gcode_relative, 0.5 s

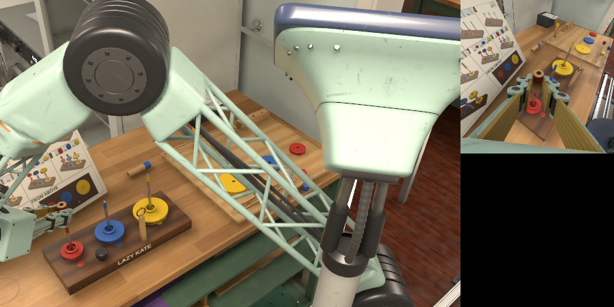R 614 372 191, 42 -70 -57, -86 -51 -1, 20. Base. Camera -236 603 1012, 59 -52 -62, -64 -77 4

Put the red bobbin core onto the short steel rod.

G91 G1 X-0.6 Y1.0 Z-12.6 A0.0 B0.0 C0.0 S0.0
